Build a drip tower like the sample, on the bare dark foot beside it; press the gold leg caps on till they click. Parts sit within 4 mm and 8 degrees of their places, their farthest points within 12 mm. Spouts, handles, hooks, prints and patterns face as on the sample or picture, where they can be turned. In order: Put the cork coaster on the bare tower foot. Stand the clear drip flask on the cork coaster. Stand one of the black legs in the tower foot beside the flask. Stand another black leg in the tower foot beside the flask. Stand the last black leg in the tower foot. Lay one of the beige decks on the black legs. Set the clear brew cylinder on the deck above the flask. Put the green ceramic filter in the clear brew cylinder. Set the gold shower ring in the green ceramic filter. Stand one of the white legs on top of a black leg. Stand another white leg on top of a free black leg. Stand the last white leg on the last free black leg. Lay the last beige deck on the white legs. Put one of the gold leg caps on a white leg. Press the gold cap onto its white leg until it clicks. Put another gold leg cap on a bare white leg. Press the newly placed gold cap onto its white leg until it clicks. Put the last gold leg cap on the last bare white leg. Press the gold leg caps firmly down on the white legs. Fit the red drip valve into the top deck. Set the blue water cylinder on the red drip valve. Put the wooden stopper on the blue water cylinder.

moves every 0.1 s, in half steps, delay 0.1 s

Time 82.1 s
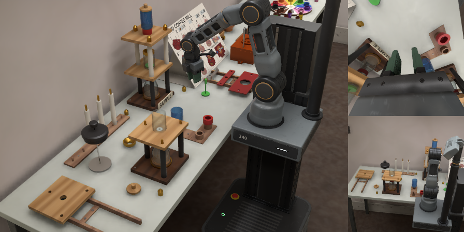C534 R516750692510599508556501417028e571652649

R532538592495520507500
R533538593497522508500
R533538593497522508500
R530538591495524507500
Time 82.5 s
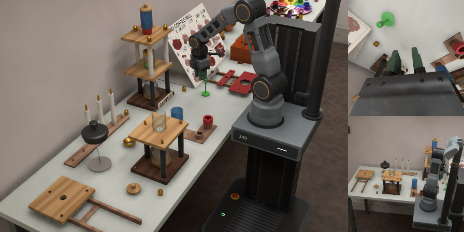C534 R523758709506600504544501410028e567655660

R528536587495524507500
R521532565498518506500
R513526541499514504500
R504514519
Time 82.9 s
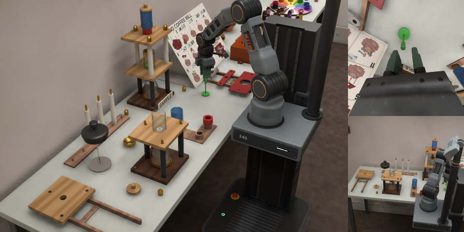C534 R530766728500600500528500404028e566661673

hold
hold
R500500500
R500502500
R498510499
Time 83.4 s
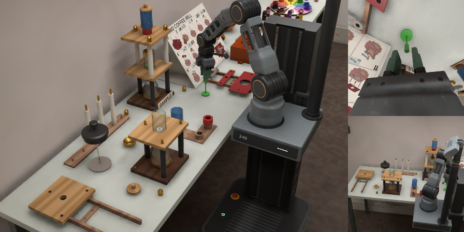C534 R531767729500600500526500403028e565662675

R499518497
R499528497
R501532498
R500526500
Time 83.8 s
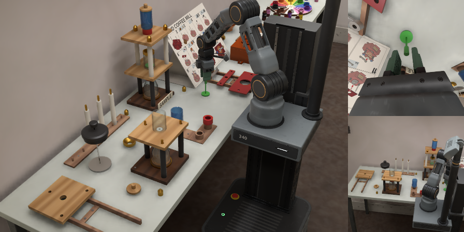C534 R530771729500600500526500403028e564663676

R500518500
hold
hold
R500500500500500500472
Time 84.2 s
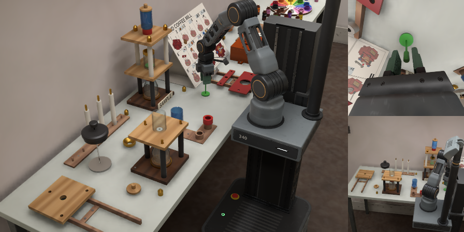C534 R530775729500600500526500403028e563665678

hold
hold
hold
hold
hold
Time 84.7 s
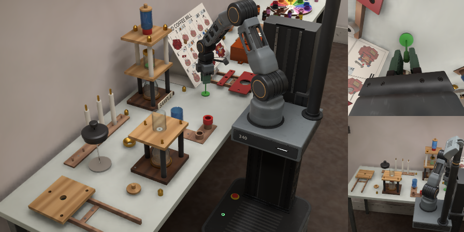C534 R530775729500600500526500403014e563665678

hold
hold
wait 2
R499484497
R499466494
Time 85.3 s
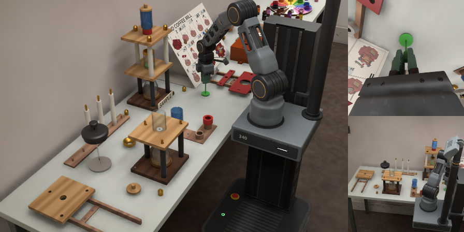C534 R530775729500600500526500403011e563665678

R495448475500504500500
R490436454500508500500
R485432437500518500500
R485434427500528500500
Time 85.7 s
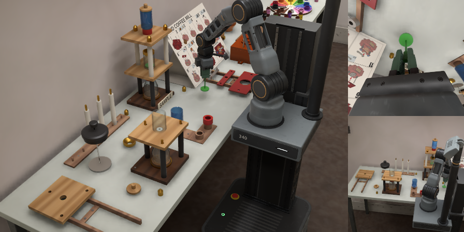C534 R529763722500600501521501402011e566659670

R484438424500530500500
R484438421497528501500
R482438420497526501500
R479438420498522499500
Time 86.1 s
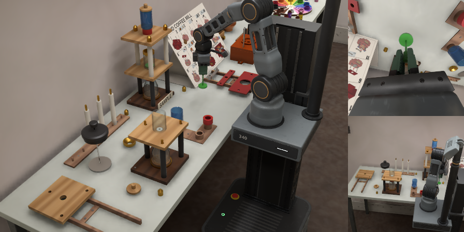C534 R525749705500600500500500400011e573652655

R479438420498518499500
R478440422500514500500
R478438422499508502500
R478438422
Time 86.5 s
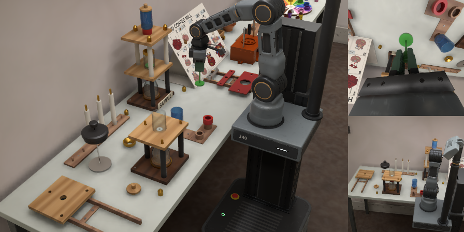C534 R520735687500600501487501401011e582649643

R477438424498498499500
R474436424498494499500
R471436425498488499500
R471438425497482501500
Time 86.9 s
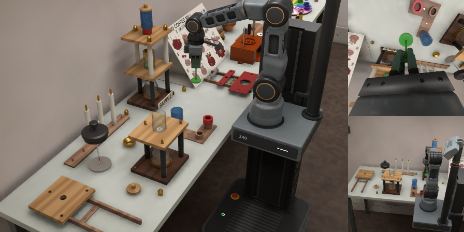C534 R515721670500600500490500401011e590649638

R470440424499480502500
R470446426500478500500
R476460443498480499500
R482478463498486499500
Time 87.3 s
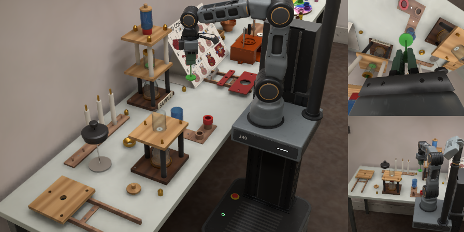C534 R509708654500600501505501400011e592649638

R489490480
hold
hold
hold
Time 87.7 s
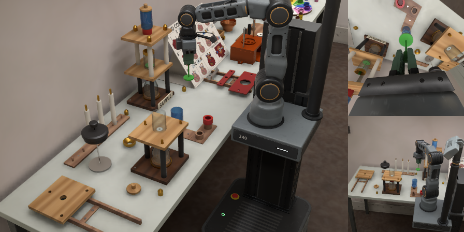C534 R507706651500600500509500400011e590649638

hold
B501500500
B508500500
B521500500
B536500500
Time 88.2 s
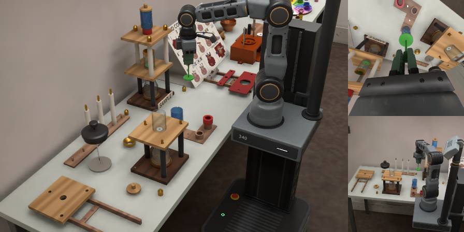C534 R506706650500600500509500400011e589649637

B547500499
B554500499
B556500500
B555500500
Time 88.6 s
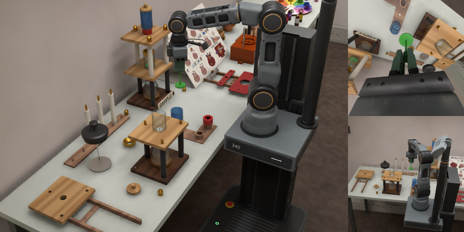C534 R496707633500600500509500400011e580649620

B549500500
B538500500
B525500500
B511500500
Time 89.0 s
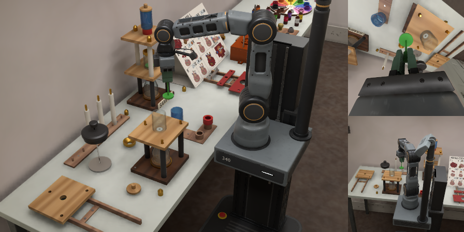C534 R485707614501600500509500400011e569649602

hold
R502498504499500502500
hold
hold
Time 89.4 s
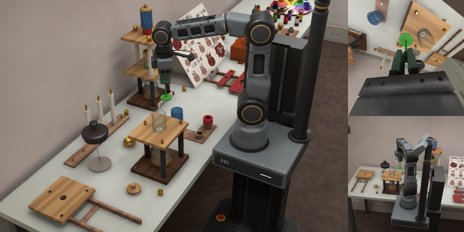C534 R484706613500600500509500400011e567649599

hold
R497492493500502500500
R494484481500504500500
R485486461500508500500
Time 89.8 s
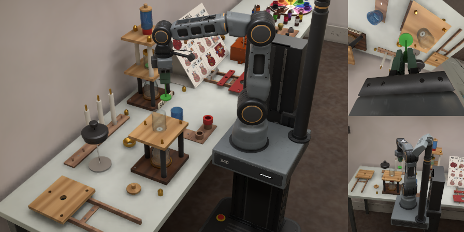C534 R484706612500600500509500400011e567649599

R478492444500510500500
R477506434500508500500
R481518436498506499500
R487522455498504499500
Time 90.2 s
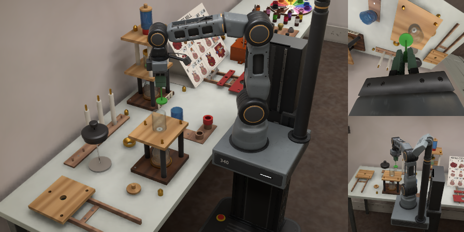C534 R479704601500600500503500400011e564649600

R491520474
R497510491
R499502497
hold
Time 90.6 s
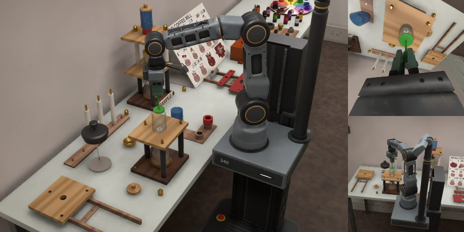C534 R477708594501600500501500400011e561649599

hold
R500502500
R499506502500502500500
R499512502
R500518500
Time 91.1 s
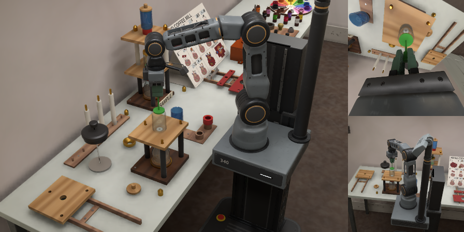C534 R477709594500600500500500400011e561649599

R500526500
R500532500
R500540500
R500548500
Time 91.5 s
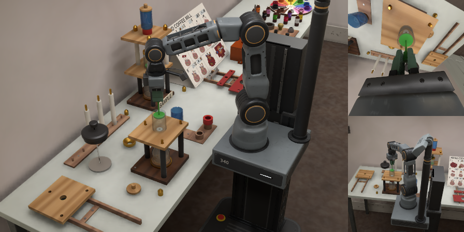C534 R477716594501600500500500400011e560649599

R500548500
R500546500
R500536500
R500526500
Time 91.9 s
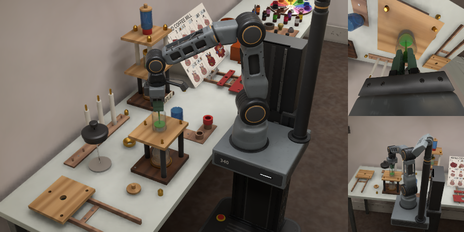C534 R477726594501600500500500400011e558649599

R500512500
hold
R500502500500500500500
hold
R500502500500500500511
hold
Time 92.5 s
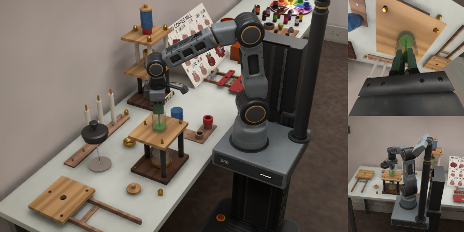C534 R477728594500600500500500400011e557649599

hold
hold
R500496500
R500482500
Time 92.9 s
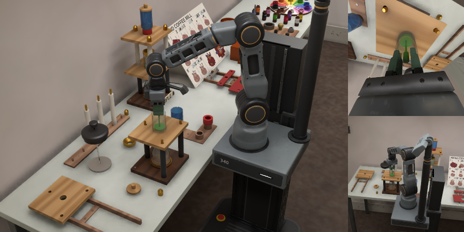C534 R477729594500600500500500400022e557649599

R499468502
R499460512
R499462526
R497474558
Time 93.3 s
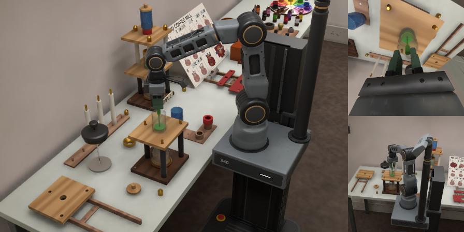C534 R477721596500600500500500400022e559649599

R490488585500498500500
R485508596500488500500
R483526595500476500540
R481542589502470501540
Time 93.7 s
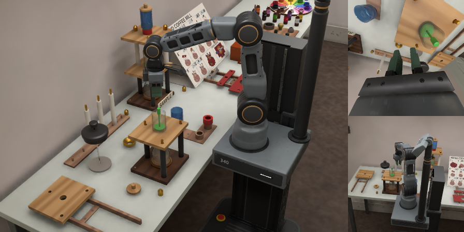C534 R475721614500600499506499400022e557649601

R476554585502468501540
R471564577503472499540
R468574568503476499540
R464580556502482501540
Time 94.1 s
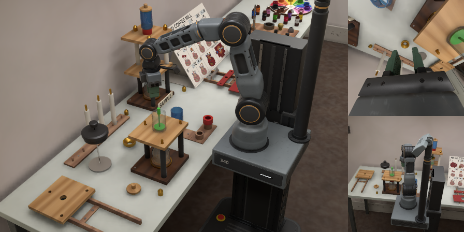C534 R470733632500600500528499404035e546652606

R463584547502488501533
R459588535
R455594523500500500500
R454594507499508502500
